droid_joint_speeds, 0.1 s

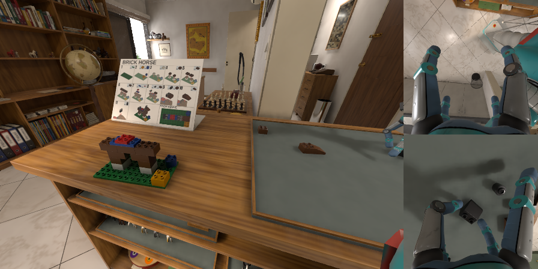R joints 50 115 -122 81 -31 36 -52, 97 -754 858, 1 0 -100, -98 19 -1, 43, tips 0 -28 123, 95 0 110, 0 28 123, -93 0 111. L joints 128 88 -79 107 -47 115 -35, 306 326 1307, -1 0 -100, 0 -100 0, 126, tips 0 73 123, 73 0 123, 0 -73 123, -73 0 123. Torso joints 472. Base. Head -35 28. Camera 151 -53 1095, 72 -51 -46, -58 -82 0

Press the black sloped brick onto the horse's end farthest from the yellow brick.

[-0.01, -0.05, -0.01, -0.04, 0.04, -0.01, -0.02, 0.66, 0.000, 0.000, 0.000, 0.000, 0.000, 0.000, 0.000, 0.000, 0.000, 0.000, 0.000, 0.000, 0.00, 0.00, 0.00, 0.00, 0.00, 0.00, 0.00, 0.00, 0.000, 0.000, 0.000, 0.000, 0.000, 0.000, 0.000, 0.000, 0.000, 0.000, 0.000, 0.000, 0.000, 0.000, 0.000, 0.00, 0.00, 0.00]
